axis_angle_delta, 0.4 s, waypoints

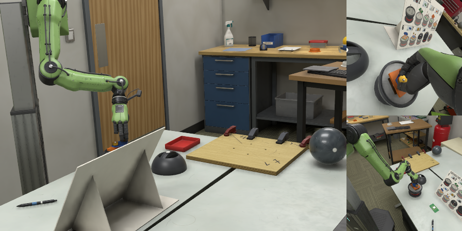R 306 -463 883, -1 6 -100, -19 -98 -5, 16, tips 16 30 124, 24 60 124, 7 62 125, -10 40 61. Base. Camera 133 -2298 1446, 20 95 -25, 97 -22 -5

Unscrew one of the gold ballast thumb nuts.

position: 0.0 -0.1 0.0; rotation: 0.00 -0.12 0.99 11.6; gripper: 0.1; thumb: 0.2 2.1 -0.7; index: -0.1 -0.7 -0.3; middle: -0.1 -1.2 -0.5; ring: 0.0 0.1 -0.4
base: 0.0 0.0 0.0
